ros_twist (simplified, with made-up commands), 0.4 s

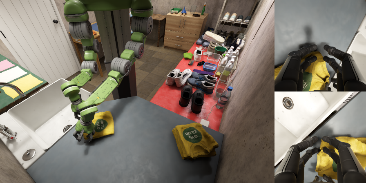R 441 -242 900, 0 0 -100, -20 98 0, 11, tips 19 -14 147, 18 14 147, -18 15 146, -18 -14 146. L 601 -215 907, 8 -36 -93, -18 -92 35, 17, tips 18 17 146, 18 -16 146, -18 -17 147, -18 17 147. Base. Camera 998 98 1621, -72 3 -69, 8 100 -5

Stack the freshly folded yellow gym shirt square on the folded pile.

right_twist: {linear: {x: 0.005, y: -0.022, z: 0.000}, angular: {x: 0.00, y: 0.00, z: 0.00}}
right_gripper: {position: 0.030}
right_thumb: {thumb_x: 0.000, thumb_y: -0.012, thumb_z: 0.000}
right_index: {index_x: 0.000, index_y: 0.015, index_z: 0.000}
right_middle: {middle_x: 0.000, middle_y: 0.013, middle_z: 0.000}
right_ring: {ring_x: 0.000, ring_y: -0.013, ring_z: 0.000}
left_twist: {linear: {x: 0.003, y: -0.022, z: 0.003}, angular: {x: -0.06, y: 0.01, z: -0.02}}
left_gripper: {position: 0.030}
left_thumb: {thumb_x: 0.000, thumb_y: 0.006, thumb_z: 0.000}
left_index: {index_x: 0.000, index_y: -0.005, index_z: 0.000}
left_middle: {middle_x: 0.000, middle_y: -0.006, middle_z: -0.001}
left_ring: {ring_x: 0.000, ring_y: 0.006, ring_z: 0.000}
cmd_vel: {linear: {x: 0.000, y: 0.000}, angular: {z: 0.000}}
